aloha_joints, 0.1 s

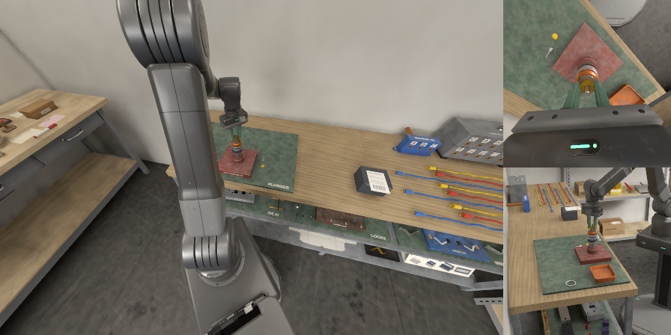R joints 23 32 88 0 60 -29, 470 -249 196, 0 0 -100, -10 100 0, 26. Torso joints 532. Base. Camera -101 -37 708, 56 -29 -77, -46 -89 0
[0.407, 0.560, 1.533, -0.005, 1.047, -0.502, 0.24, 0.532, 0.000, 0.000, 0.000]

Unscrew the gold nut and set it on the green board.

[0.408, 0.558, 1.529, -0.004, 1.052, -0.967, 0.12, 0.532, 0.000, 0.000, 0.000]
